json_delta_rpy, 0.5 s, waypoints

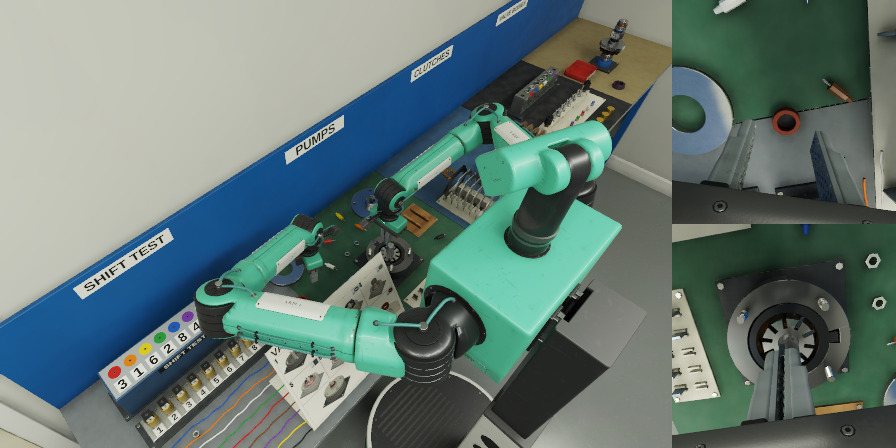R 461 -114 160, 0 0 -100, 100 5 0, 3. L 546 134 140, 0 0 -100, -94 34 0, 45. Base. Camera -68 572 1273, 47 -42 -77, -69 -73 -2

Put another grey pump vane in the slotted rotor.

{"right": {"position": {"x": 1.2, "y": 1.1, "z": -74.8}, "rotation": {"roll": 0.1, "pitch": -0.3, "yaw": -0.6}, "grip": 0.00}, "left": {"position": {"x": 0.2, "y": -0.1, "z": 0.1}}, "base": {"forward": 0.1, "left": -0.2, "turn_left": 0.0}}
